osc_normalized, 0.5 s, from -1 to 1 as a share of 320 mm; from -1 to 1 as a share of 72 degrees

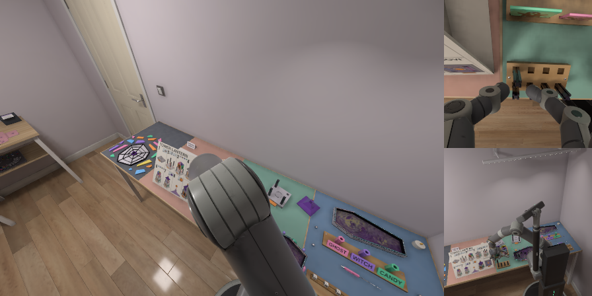R 300 479 123, 0 -5 -100, 1 -100 5, 23, tips 0 -25 176, 30 124 157, 0 22 178, -30 125 157. Base. Head 33 42. Camera 10 203 868, 62 41 -66, 55 -83 0

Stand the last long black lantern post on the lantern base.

[0.002, 0.000, -0.086, 0.000, 0.000, 0.000, 0.89, 0.000, 0.027, 0.000, 0.000, 0.000, 0.000, 0.000, -0.027, 0.002, 0.000, 0.000, 0.000, 0.000, 0.000, 0.000, 0.000, 0.000]
